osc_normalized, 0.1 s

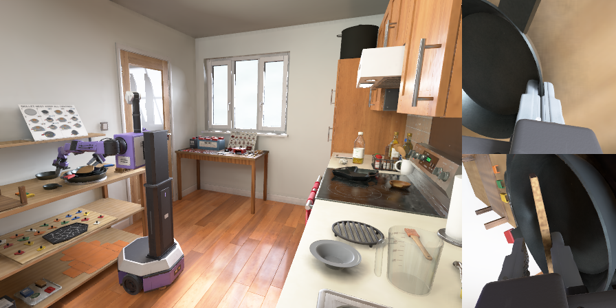R 462 95 108, 8 86 -50, -4 -50 -87, 28. L 733 178 25, 31 15 -94, -85 -40 -35, 5. Base. Camera -1265 1535 574, 34 -92 -19, -94 -34 0

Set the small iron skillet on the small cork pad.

[-0.001, -0.007, -0.006, -0.015, 0.002, 0.000, 0.41, -0.002, 0.002, 0.012, 0.000, 0.000, 0.000, 1.00, 0.000, 0.000, 0.000]
